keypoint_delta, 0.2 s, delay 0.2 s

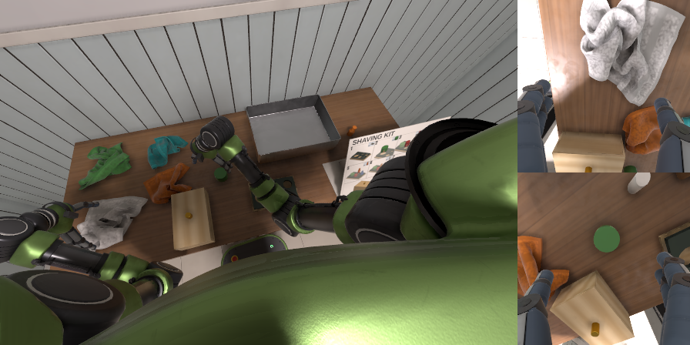R -185 658 344, 0 100 -1, 98 0 -21, 126, tips 0 -75 146, 12 74 147, -12 74 147. L -566 648 107, 0 100 -1, -22 1 97, 126, tips 0 75 145, 12 -74 147, -12 -74 147. Base. Camera 810, 0 90 43, 100 0 0

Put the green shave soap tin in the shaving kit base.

R502498494499499501499500501i500500500m500500500 L502498494499500501500501501 B522500500
